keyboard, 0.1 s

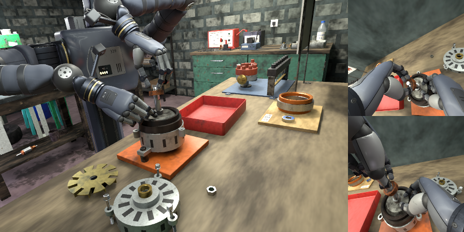R -86 207 556, 60 66 45, 62 -2 -79, 7, tips 16 31 124, 15 62 126, 6 44 74, -10 40 66, -21 39 60. L -67 130 573, 0 100 0, -96 0 29, 20, tips 15 -29 124, 23 -65 125, 6 -65 126, -10 -40 66, -21 -39 60. Camera 345, -3 37 93, 100 9 0

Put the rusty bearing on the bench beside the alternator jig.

R> z3 L> f2
